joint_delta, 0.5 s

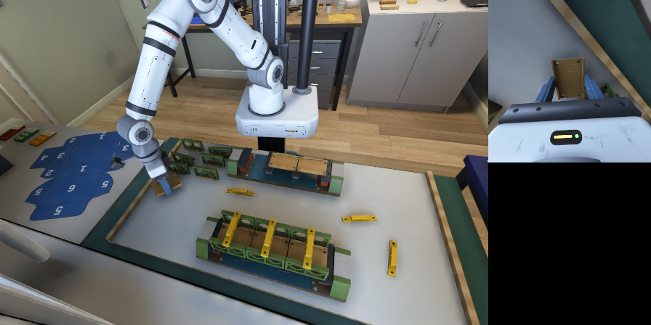R joints 32 35 102 0 42 17, 520 -281 42, 0 0 -100, -75 -66 0, 56. Torso joints 378. Camera 926 112 599, -67 -19 -72, -18 98 -10

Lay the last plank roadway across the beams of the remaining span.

R454382574497546690491
